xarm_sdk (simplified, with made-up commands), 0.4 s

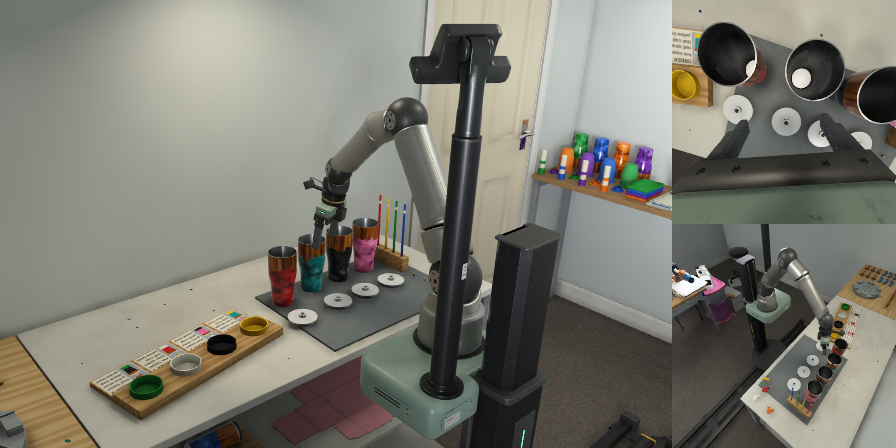R 598 -90 213, 17 8 -98, 39 -92 0, 96. Base. Camera -766 1060 986, 70 -61 -38, -65 -76 2
arm.set_servo_cartesian([598.0, -90.3, 213.4, -179.8, -10.9, 23.2])
arm.set_gripper_position(742)
base.move(0.0, 0.0, 0.0)

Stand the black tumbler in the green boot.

arm.set_servo_cartesian([646.7, -173.1, 241.2, -180.0, -11.8, 27.6])
arm.set_gripper_position(781)
